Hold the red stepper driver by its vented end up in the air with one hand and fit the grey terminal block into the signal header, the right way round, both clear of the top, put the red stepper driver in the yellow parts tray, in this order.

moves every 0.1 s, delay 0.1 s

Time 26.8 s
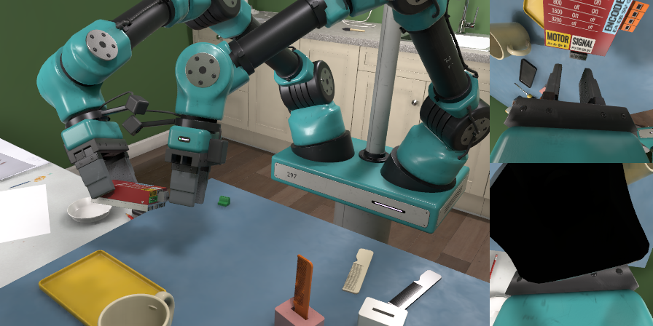C525 R448585416540580456476463410066 L477587409487593465524538589032

L494500502498497494500
L493500502498498495500
L492500502499499497500
L492500503
L494499502
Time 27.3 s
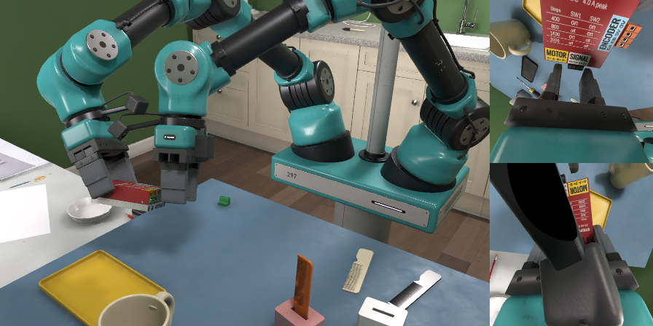C525 R448585416540580456476463410066 L473588410497592462524538589032

L497500501
L498501500
L499500500500500500468
hold
hold
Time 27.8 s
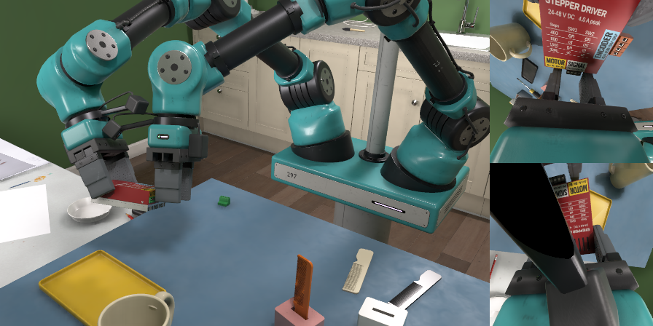C525 R448585416540580456476463410066 L472587411497592462524538589024

hold
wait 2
L501500499
L502500499
L502500499
L502500499
